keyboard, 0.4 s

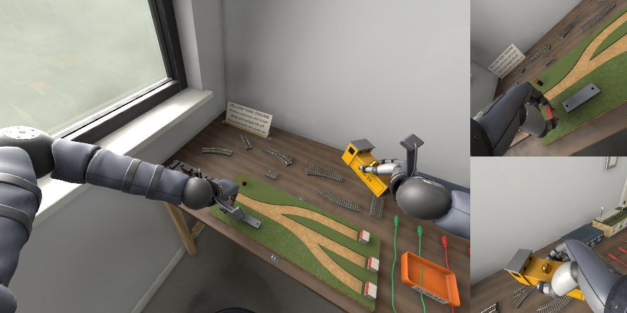R 398 421 371, -20 64 74, 97 0 26, 41, tips 15 14 124, 20 70 125, 4 70 125, -12 70 122, -27 81 109. L -20 571 330, 0 100 0, -53 0 -85, 11, tips 15 -28 124, 15 -64 126, 6 -45 63, -10 -43 55, -22 -42 50. Base. Camera 613, 0 72 70, 100 0 0

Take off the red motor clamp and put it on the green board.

R> x15 thumb -1 0 0 L> z5 thumb -2 26 7 index -4 -28 9
